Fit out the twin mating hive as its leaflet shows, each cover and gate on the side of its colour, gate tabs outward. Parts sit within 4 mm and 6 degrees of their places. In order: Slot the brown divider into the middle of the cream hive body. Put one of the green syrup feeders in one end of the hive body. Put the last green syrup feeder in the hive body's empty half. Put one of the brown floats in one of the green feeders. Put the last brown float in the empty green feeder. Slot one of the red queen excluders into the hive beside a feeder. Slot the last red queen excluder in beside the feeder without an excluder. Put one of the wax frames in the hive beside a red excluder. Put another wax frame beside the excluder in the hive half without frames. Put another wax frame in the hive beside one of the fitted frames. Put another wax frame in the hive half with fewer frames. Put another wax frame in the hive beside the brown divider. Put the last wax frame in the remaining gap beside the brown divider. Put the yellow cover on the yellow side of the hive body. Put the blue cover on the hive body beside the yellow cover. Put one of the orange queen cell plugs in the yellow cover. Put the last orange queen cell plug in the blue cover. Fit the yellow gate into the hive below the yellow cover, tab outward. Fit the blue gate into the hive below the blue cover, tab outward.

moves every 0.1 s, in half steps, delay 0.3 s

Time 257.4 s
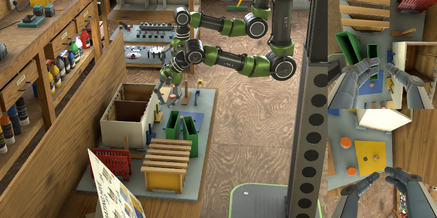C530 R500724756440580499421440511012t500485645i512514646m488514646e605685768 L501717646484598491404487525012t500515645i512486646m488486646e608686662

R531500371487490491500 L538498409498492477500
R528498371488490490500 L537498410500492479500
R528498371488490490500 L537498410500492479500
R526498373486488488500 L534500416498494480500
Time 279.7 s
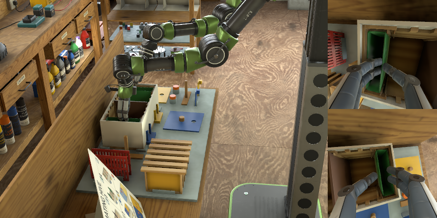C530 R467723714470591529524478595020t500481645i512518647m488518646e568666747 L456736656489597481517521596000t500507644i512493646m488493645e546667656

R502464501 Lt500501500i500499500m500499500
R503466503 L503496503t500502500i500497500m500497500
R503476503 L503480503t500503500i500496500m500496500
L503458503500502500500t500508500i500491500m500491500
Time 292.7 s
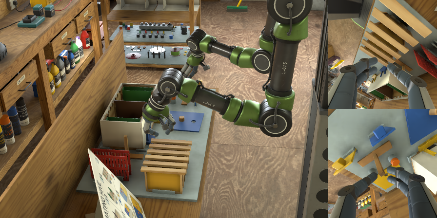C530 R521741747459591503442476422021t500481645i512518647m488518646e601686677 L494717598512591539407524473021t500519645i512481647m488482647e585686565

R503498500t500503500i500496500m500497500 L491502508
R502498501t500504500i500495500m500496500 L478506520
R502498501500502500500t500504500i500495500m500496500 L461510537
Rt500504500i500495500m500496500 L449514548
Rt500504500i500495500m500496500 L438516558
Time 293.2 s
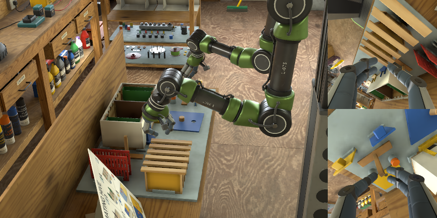C530 R522740747459591503442476422016t500483645i512516647m488516646e601686677 L492717600512591539407524473021t500519645i512481647m488482647e583686565

Rt500504500i500495500m500496500 L433516564500502500500
R503498500502500501500t500504500i500494500m500496500 L430516567
R503494500t500499500i500500499m500496500 L429516568
R503476500i500500499m500496500 L427518567
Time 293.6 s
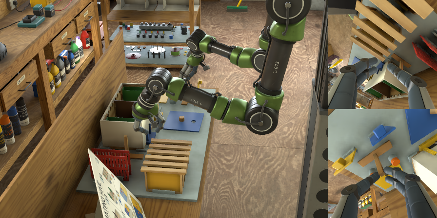C530 R521740747459591503441476423008t500487645i512511647m488512646e601686677 L481720609513591539407524473021t500519645i512481647m488482647e572685569

R501454498m500495500 L429518565
R501422498t500501500i500498500m500501500 L433516561500500503500
R500396497t500506498i500495498m500498499 L442514556
R498378496500496500500t500510496i500492497m500496497 L455510543
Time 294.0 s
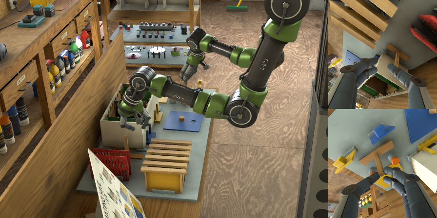C530 R522737748458591504441476423006t500486646i512511647m488507646e601686677 L468724622513591538407524474021t500519645i512481647m488482647e558681575

R492376491500490497500t500512495i500490496m500493497 L468508531502500501500
R471390478498474493500t500510496 L481504516
R447410463499456489500i500488496
R426440451502440486500i500487495m500498499
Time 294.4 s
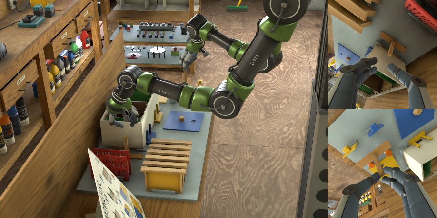C530 R521718747459591503443477421001t500489644i512511647m488503644e599686679 L459726630513591539406524474021t500519645i512481647m488482647e548677580

R413464445503432484500
R409478441506428484500
R407482440507426485500
R408484438509426487500
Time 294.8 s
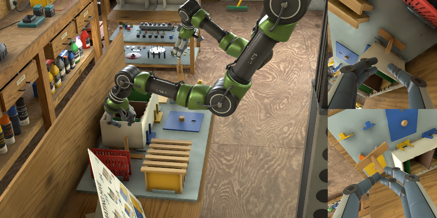C530 R510705740467594492468481407000t500490644i512511647m488501643e589684684 L458727631513591539406524474021t500519645i512481647m488482647e547676581

R408484438510426488500
R408484438512426489500
R408484438513426490500
R410484436515426492500
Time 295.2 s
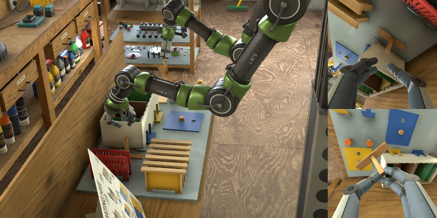C530 R493703729482597485512487402000t500490644i512511647m488501643e577681686 L458727631512591539406524474021t500519645i512481647m488482647e547676581

R411484438516428493500i500486494
R414490440517430496500
R422498444515436497500
R446518459508454499500
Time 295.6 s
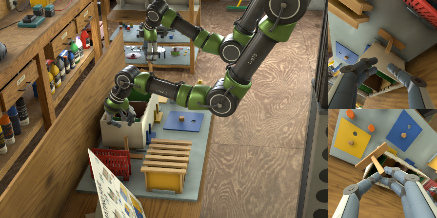C530 R477700718495599489554493416000t500490644i512511647m488501643e566677686 L457727631512591539406524474021t500519645i512481647m488482647e547676581

R471530478504476501500t500507498 L503498500
R492528494
R501514498
hold
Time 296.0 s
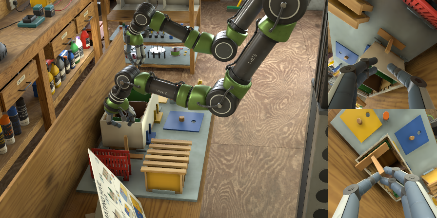C530 R466703710500600495577497436000t500490644i512511647m488501643e560674684 L457727631512591539406524474021t500519645i512481647m488482647e547676581

hold
hold
hold
hold
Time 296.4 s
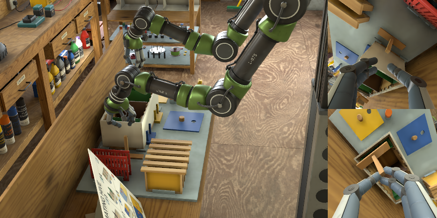C530 R465705710499600495577498436000t500490645i512511647m488501643e561674683 L458727631512591539406524474021t500519645i512481647m488482647e547676581

L503498497
Rt500508497i500485494m500498500 L502498494
R503498500
L501498496
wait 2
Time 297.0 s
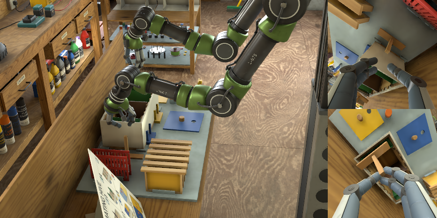C530 R465705710499600495577498436000t500490645i512511647m488500644e561674683 L458727631512591539406524474021t500519645i512481647m488482647e548676581

hold
R500502503498502493500 L502516501
R499508504496504486500 L502534501
R499514504496506486500 L503554503
R500520503 L502562501
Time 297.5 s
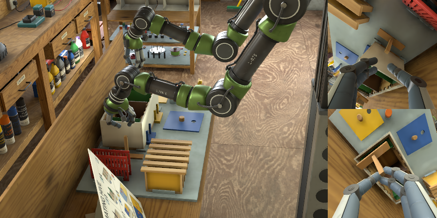C530 R465705710500600495577497436000t500490645i512510647m488500644e560674684 L457727631512591539406524474021t500519645i512481647m488482647e547676581

R502526501 L503556500
R504524498 L503540500
R507516498 L504522498
R510508498500500497500
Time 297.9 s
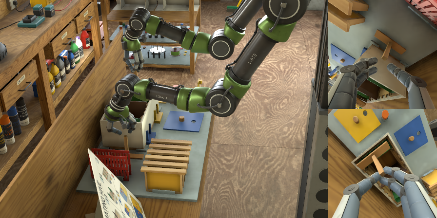C530 R465709711506600493575491434000t500490645i512510647m488500644e557672685 L457738631513591539406524475021t500519645i512481647m488482647e547676581

R503506500499500492500
R493508499498500487500
R488504498496498489500
R491500498494498495500
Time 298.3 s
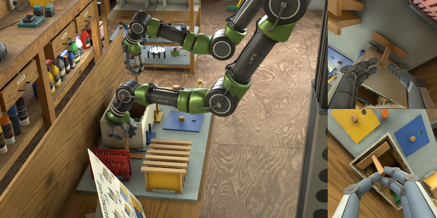C530 R466711711508599492575489434000t500490645i512510647m488500644e557672685 L458740631512591539406524474021t500519645i512481647m488482647e547676581

R499496507486500501500
R506498518476500506500
R509502529468500507500
R510508535464500506500
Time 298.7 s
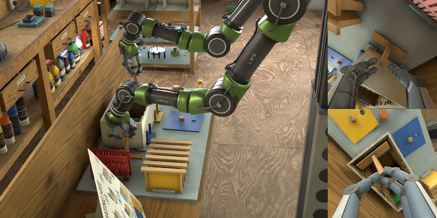C530 R464712711512599488574483435000t500490645i512510647m488500644e554670686 L457741631513591539406524474021t500519645i512481647m488482647e547676581

R509516536465500507500
R507520532468502507500
R506516521479502506500
Rt500508497i500485493
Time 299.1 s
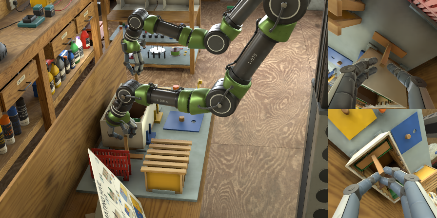C530 R465713716509594469575473440000t500490645i512510647m488500644e554668693 L458740631512591539406524474021t500519645i512481647m488482647e547676581

hold
hold
hold
hold
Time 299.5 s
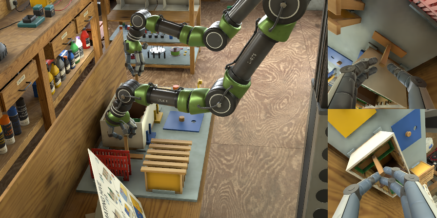C530 R465716719507591460575469442000t500489645i512510647m488500644e554668696 L457741631512591539406524474021t500519645i512481647m488482647e547676581

hold
R502514501497498500500
R503530503494498500500
R503554503
R502568501
